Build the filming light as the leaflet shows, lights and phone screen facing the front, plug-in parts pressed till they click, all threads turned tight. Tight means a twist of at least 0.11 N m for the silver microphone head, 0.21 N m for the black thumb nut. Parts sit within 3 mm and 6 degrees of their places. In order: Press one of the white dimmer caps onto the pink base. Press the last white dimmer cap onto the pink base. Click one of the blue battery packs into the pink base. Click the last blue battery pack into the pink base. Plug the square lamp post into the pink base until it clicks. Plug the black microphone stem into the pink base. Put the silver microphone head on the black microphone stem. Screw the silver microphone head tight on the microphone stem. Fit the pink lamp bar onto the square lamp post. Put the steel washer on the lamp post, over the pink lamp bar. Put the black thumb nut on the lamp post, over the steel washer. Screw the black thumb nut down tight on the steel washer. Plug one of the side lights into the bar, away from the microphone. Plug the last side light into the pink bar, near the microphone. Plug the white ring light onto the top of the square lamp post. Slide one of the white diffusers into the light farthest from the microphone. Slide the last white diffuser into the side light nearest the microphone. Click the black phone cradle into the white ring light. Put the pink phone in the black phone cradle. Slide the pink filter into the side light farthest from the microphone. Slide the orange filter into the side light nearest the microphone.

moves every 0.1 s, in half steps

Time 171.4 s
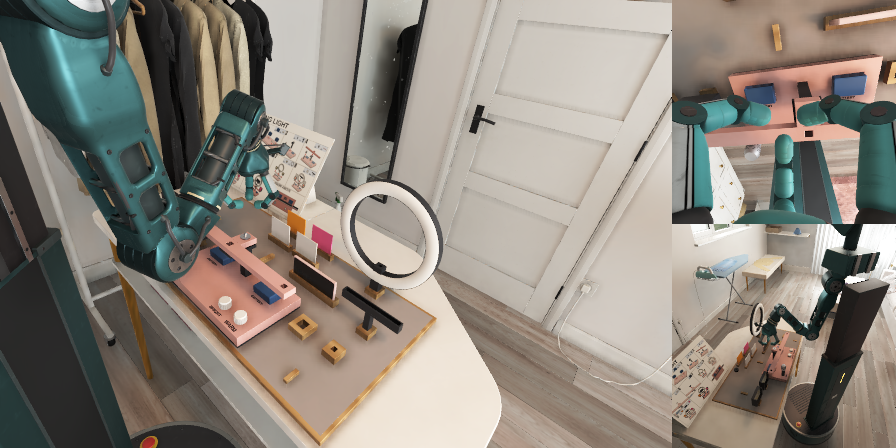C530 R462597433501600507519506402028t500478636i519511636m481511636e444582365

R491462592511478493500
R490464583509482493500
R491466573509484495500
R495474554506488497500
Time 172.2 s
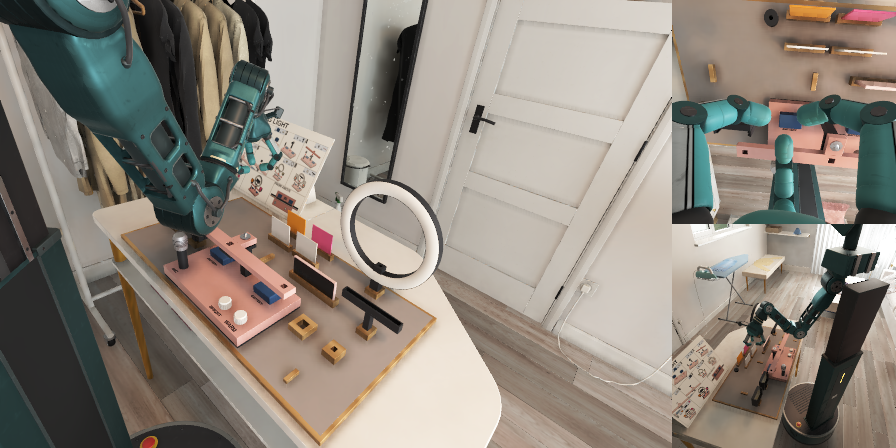C530 R460587457505599515537512408028t500478636i519511636m481511636e448575384

hold
Rt500498502i502501502m498501502
Rt500485511i513508511m487508511
Rt500465517i533519518m467519518
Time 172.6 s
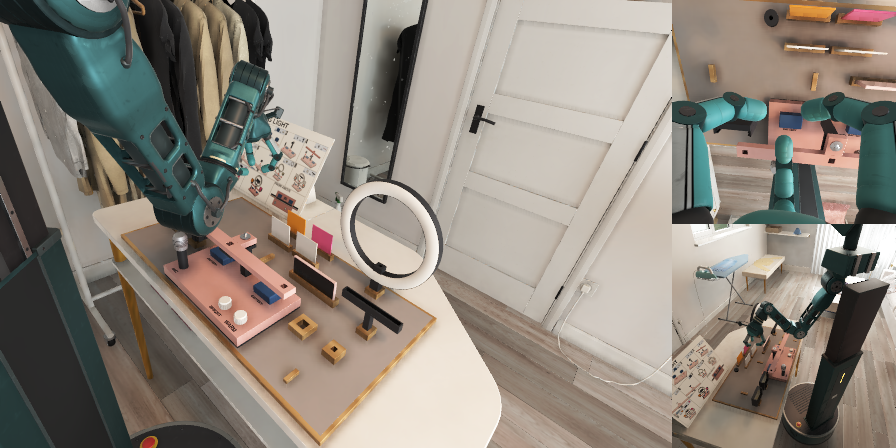C530 R460587457505599515537512408047t500468645i527516644m473516644e448575384

Rt500450513i545526513m455526513
Rt500460505i539523504m461523504
Rt500473498
hold
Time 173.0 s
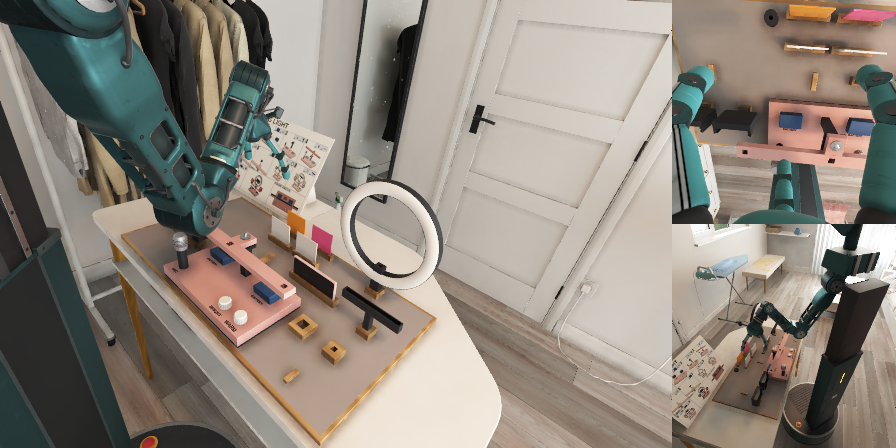C530 R460587456505599515537512408148t500418653i571541653m428541653e448575384

hold
hold
hold
R500506500e500506502
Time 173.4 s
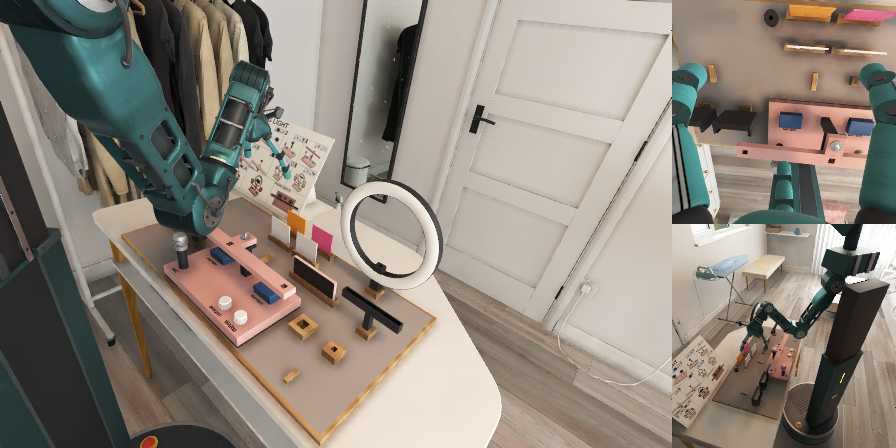C530 R460587456505599515537512408148t500415652i573542653m427542653e448575384

R500520500e500520502
R500534500e500534502
R500544500e500542498
R500554500e499544494
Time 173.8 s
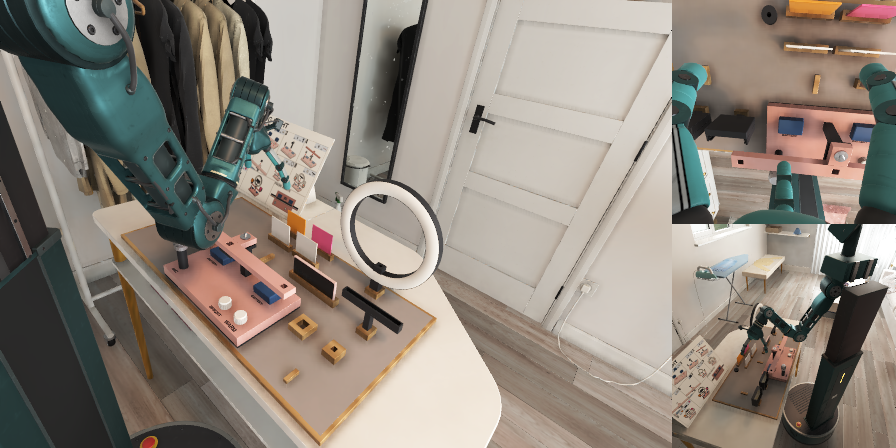C530 R460596457505599516537512408148t500415652i573542653m427542653e448582384

R500550500e498544496
R500540498e500542500
R500538500e500540502
R500540500e500540500
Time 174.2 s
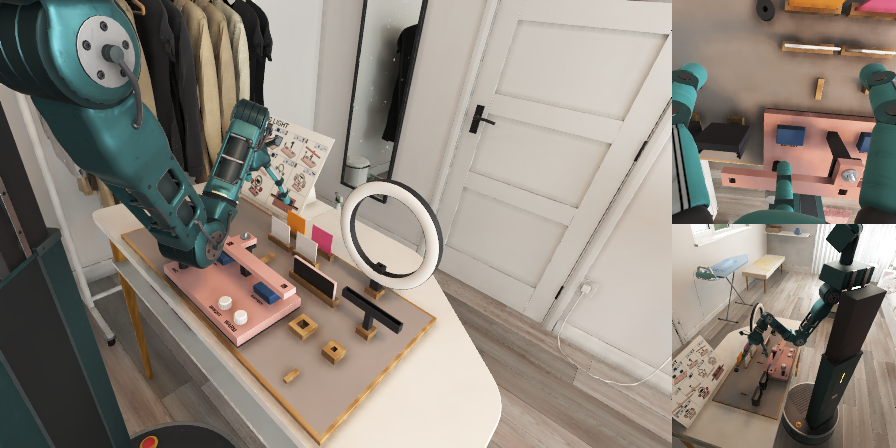C530 R460605457505599515537512408148t500415652i573542653m427542653e448592383

R500542500e500540500
R500540500e500540500
R500538500e500540502
R500534500e502540504
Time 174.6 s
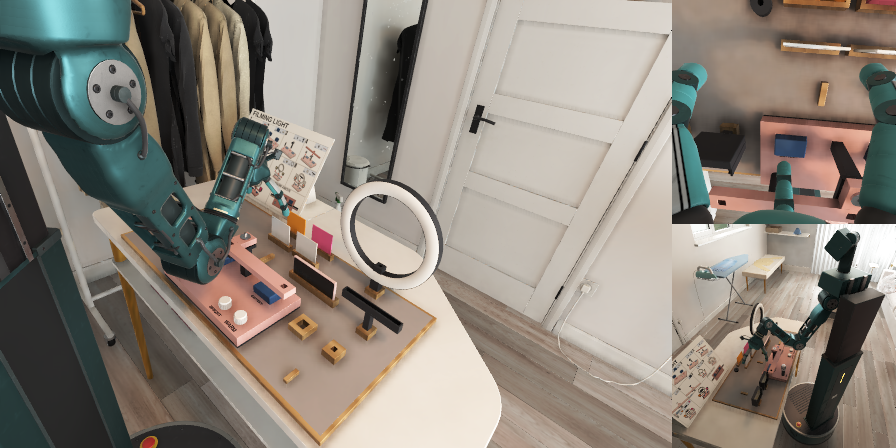C530 R460614457505599515537512408148t500415652i573542653m427542653e448601383

R500528498e503538508
R500516498e501524506
R500504500
hold
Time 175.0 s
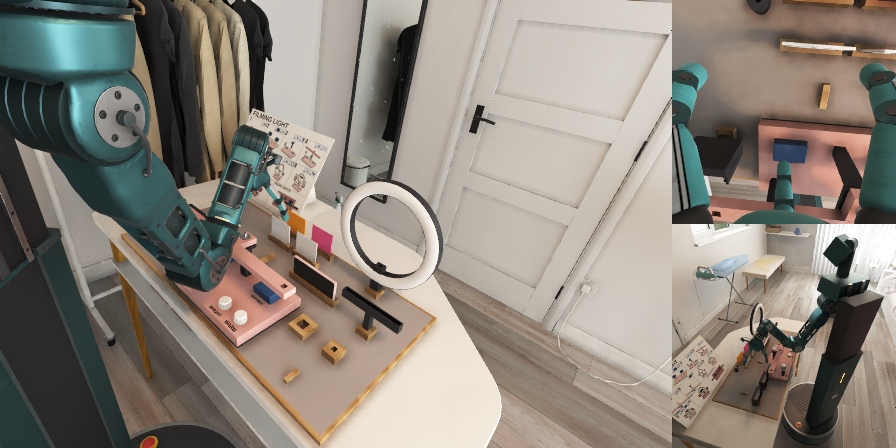C530 R460617456505599516537513408148t500415652i573542653m427542653e448606384

hold
hold
Rt500501500
R500502502t500507500i495497499m505497499
R499500506498498500500t500513500i490494499m510494499
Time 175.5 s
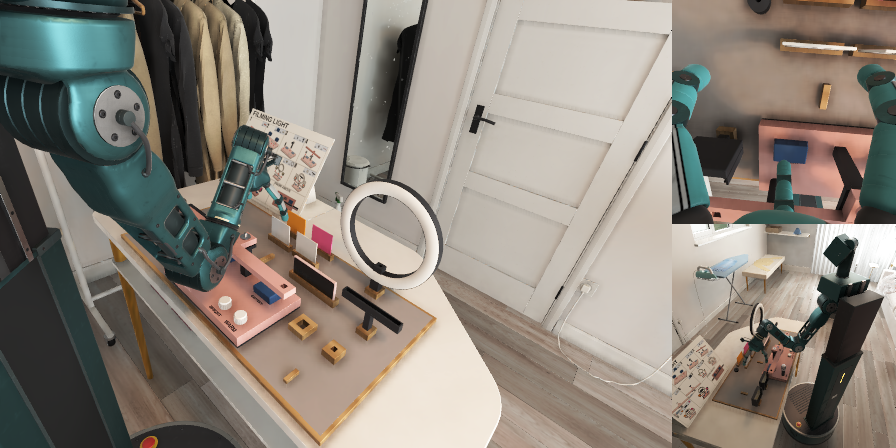C530 R460617457505599515537512408143t500420652i569540653m431540653e448606384

R499498512496496500500t500512500i491495499m509495499
R498500518496496498500t500509500i491495500m510494500
R499500526496494498500t500505500i489494500m511494500
R499498532494492497500t500504500i489494500m511494500
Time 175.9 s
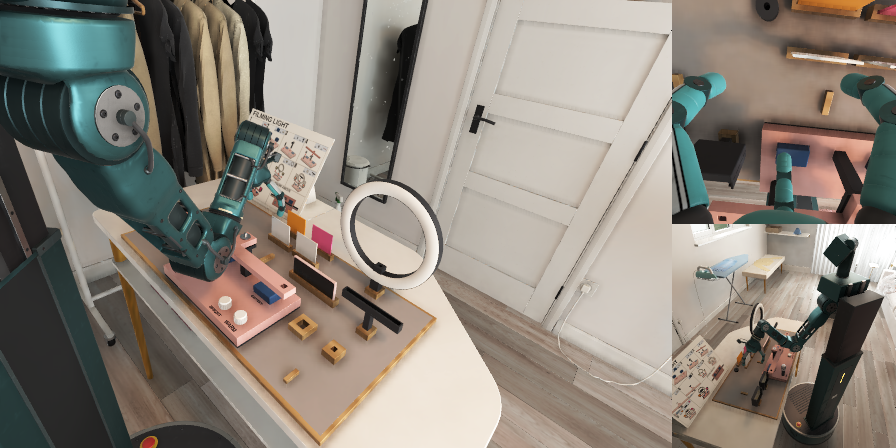C530 R460617461506599512541509409114t500432653i556532652m445532652e449603388

R496498536492490497500t500505500i490494500m510494500
R496500542492488497500t500507500i489494500m511494500
R496502546494486497500t500508500i489494500m511494500
R495504548494484497500t500509500i490494500m511494500
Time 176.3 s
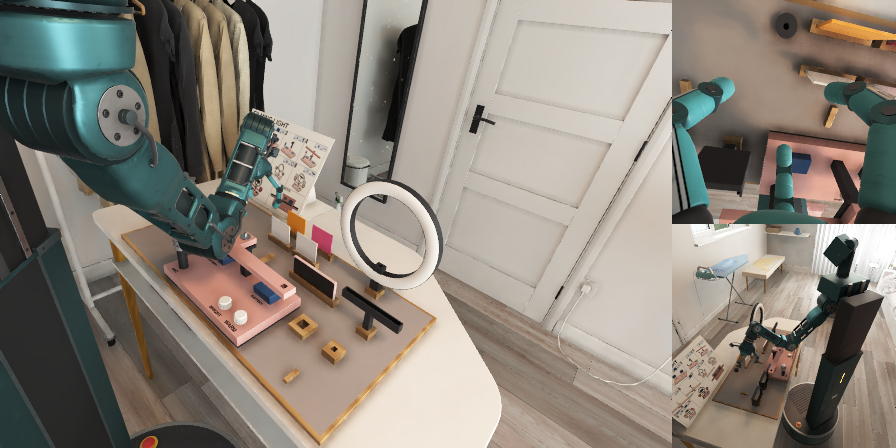C530 R459617471507600507550502413089t500441653i543525652m457525652e450598397

R498508546496486500500t500509500i490494500m510494500
R500514544498486502500t500509500i490494500m510494500
R502518540498488502500t500509500i490494500m510494500
R506522537498490502500t500512500i490494500m510494500
